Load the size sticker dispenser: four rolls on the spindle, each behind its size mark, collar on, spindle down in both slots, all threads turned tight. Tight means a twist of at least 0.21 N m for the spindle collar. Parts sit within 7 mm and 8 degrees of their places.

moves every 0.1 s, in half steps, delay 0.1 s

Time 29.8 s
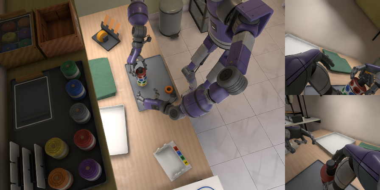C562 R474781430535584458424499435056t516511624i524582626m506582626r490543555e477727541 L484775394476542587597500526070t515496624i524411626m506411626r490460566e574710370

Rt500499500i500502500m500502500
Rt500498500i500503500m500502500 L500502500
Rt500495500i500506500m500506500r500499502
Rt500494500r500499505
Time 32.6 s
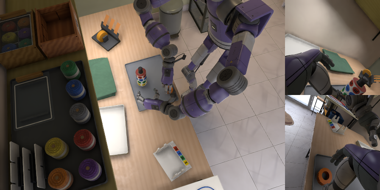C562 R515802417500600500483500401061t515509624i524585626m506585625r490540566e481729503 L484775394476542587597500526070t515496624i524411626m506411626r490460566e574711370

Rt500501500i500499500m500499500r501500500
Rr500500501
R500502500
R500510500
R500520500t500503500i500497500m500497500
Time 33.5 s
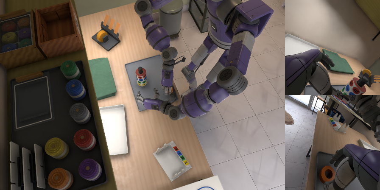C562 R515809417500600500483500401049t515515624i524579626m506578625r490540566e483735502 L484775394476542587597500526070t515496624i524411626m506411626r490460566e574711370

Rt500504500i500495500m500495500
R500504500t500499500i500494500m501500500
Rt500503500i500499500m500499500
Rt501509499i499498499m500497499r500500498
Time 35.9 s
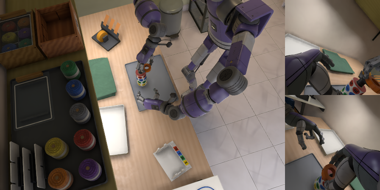C562 R480764428500600500423500437043t515517624i524574625m507575625r490542556e475709516 L484775394476542587597500526070t515496624i524411626m506411626r490460566e574711370

R467506511500510500500
hold
R497502500502502501500
hold
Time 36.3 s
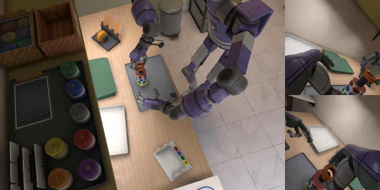C562 R474765430501600500419501442043t515517624i524574625m507575625r490542556e475710518 L484775394476542587597500526070t515496624i524411626m506411626r490460566e574711370

hold
L498504509500498500500
L498510523500496500500
L495520541500492500500e524522495
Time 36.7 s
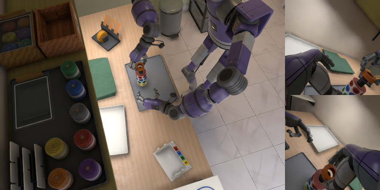C562 R474765430500600501418501443043t515517624i524574625m507575625r490542556e475710517 L484775394476542587596500527070t515496624i524411626m506411626r490460566e574711370

L493526557500486500500e533544492
R500500500 L491532570500482500500e534558495
L489536579500482500500
L490534577500482500500
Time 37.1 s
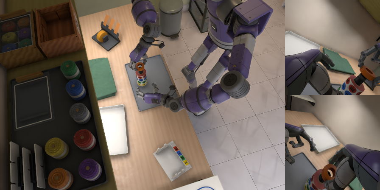C562 R475765430500600501418501442043t515517624i524574625m507575625r490542556e475710517 L482782408467543584593500537070t515496624i524411626m506411626r490460566e581723369

L490530564500484500500
L489526552500490500500
L486520542
L480520540
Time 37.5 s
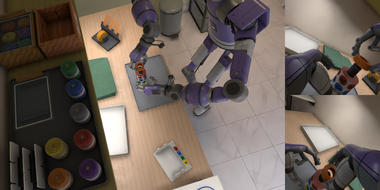C562 R475765430500600501418500442043t515517624i524574625m507575625r490542556e475710517 L479788421459543581589500545070t515496624i524411626m506411626r490460566e585740374

L479520539
L485516531
L489510522
L494506511
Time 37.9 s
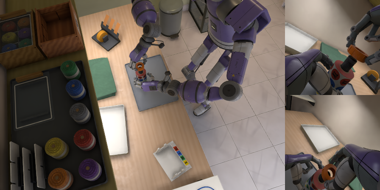C562 R474765430500600501418500442043t515517624i524574625m507575625r490542556e475710517 L476791428459543581589500545070t515496624i524411626m506411626r490460566e584747377

L498502503
hold
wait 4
L500498500
hold
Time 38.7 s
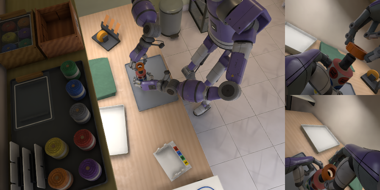C562 R474765430500600501418500442043t515517624i524574625m507575625r490542556e475710517 L475792429459543581589500545070t515496624i524411626m506411626r490460566e583749379

hold
hold
R500508500498500499500 Lt500494501i500504500m500505500
R500514500497500498500 Lt500494501
R500518500 Lt500495500i500504500m500505500
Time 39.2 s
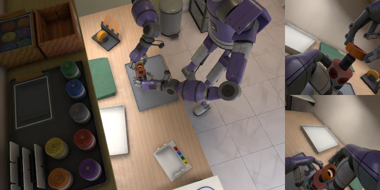C562 R475766430501600500418501442043t515517624i524574625m507575625r490542556e475711518 L475792429459543581589500545065t515493625i524413626m506414626r490460566e583749379

R500518500 Li500504500m500505500
R500522500 Lt500498500i500504500m500505500
R500524500t500510498i500495499m499495499r500501500 Lt500496500i500504500m500501500
R500522500t500503500i500498500m500498500 Lt500501500i500505500
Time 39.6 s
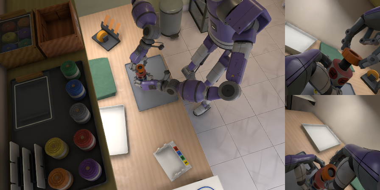C562 R475770430501600499418501442043t515517624i524574625m507575625r490542556e475712518 L475792429459543581589500545058t515490625i524417626m506418626r490460566e583749379

R500516500t500499500i500501500m500501500r500499500 Li500500499m500501500
R500508500t500499500i500502500r500499500 Lt500495500i500502500m500505499
R500502500t500499500i500502500m500502500 Lt501488499i499504499m500506498r500500497
Rt500498500i500503500m500503500 Lt501486499i499506500m500507499
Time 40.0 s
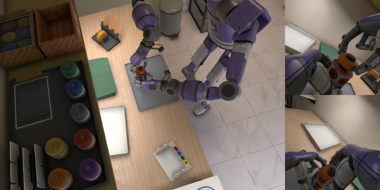C562 R474773430501600499418501442046t515515624i524576625m506576625r490542556e475714518 L475792429459543581589500545057t515491625i524419625m506419626r490460566e583749379

Rt500495500i500506500m500506500r500500501 Lm500506499r500500497
Rt500495500i500506500m500506500r500499505 Lt500486499i500507500m500508499r500500497
Rr500498506
Rt500499500i500502500m500502500r500499506 Lr500500497
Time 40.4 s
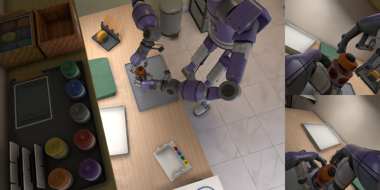C562 R474773430501600499418501442056t515511624i524581625m506582625r490541558e475714518 L475792429459543581589500545055t515489625i523420626m506419625r490460562e583749379

R502500497r500500505 Lt501483498i499508499m500509498r500499497
R511502486500500503500 Lt502475496i499511498m499512497
R515504469 Lt502474496i499512498m499513497r500499498
R503504445 Lt502473495i499513498m500514497r500499498
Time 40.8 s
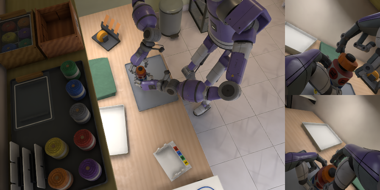C562 R476774428500600499418500442059t515510624i524583625m506583625r490541565e475715514 L475792429459543581589500545054t515489625i524420625m506420625r490459558e583749379

R481502431 Lm500514497
R451500442
R431500469
R425498507
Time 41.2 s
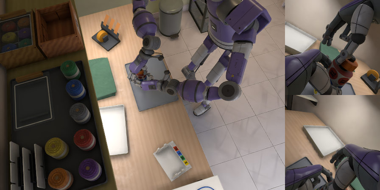C562 R471774417500600500418500442059t515510624i524583625m506583625r490541565e477715505 L475792429459543581589500545053t515489624i524420625m506420625r490458556e583749379

R434500539
R465500561
R501500570
R533500557
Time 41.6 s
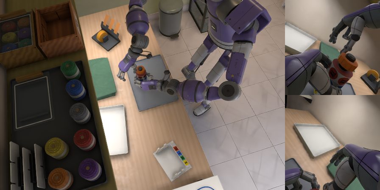C562 R459774425500600499418500442058t515510624i524583625m506583625r490541566e475715517 L475792429459543581589500545053t515489624i524420625m506420625r490458556e583749379

R551500535
R557502510
R557502487t502497500
R542502464
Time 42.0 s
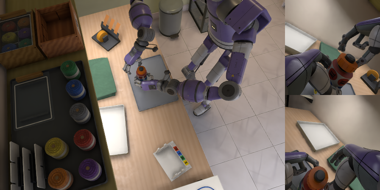C562 R469774431500600499418499442058t512511624i524583625m506583625r490541566e475715519 L475792429459543581589501545053t515489624i524421625m507420625r490458556e583749378

R524502448t504499500
R498502446t505501500
R474500451t504504501
R454500471t502507501
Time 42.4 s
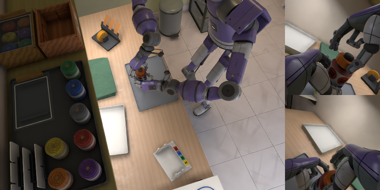C562 R472775421500600500418500442065t517504624i524583625m506583625r490541566e477716509 L475792429459543581589500545053t516488624i524419625m506420626r490458556e583749379

R445500494t499508500
R449502522t497507500 L503500500
R460502540t495504500
R485504554t494501500
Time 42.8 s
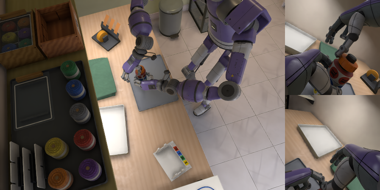C562 R463774420500600499418500443056t521513624i524583625m506583625r490541566e476716510 L475792429459543581589500545053t516488624i524420625m507420626r490458556e583749379

R510504554t494497500
R534504542t495493500
R549504524t498492500
R554504498t500491500
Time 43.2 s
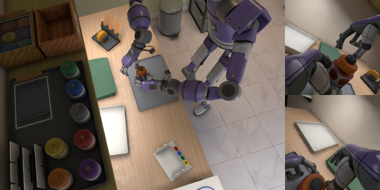C562 R464775430500600499418499443052t513517624i524583625m506583625r490541566e475716519 L475792429459543581589501545053t515489624i524421625m507421625r490458556e584749379

R549502474t502493500 L499502502501500498500
R530502455t504495500
R508502446t506499500
R481500451t506503500 L500500503
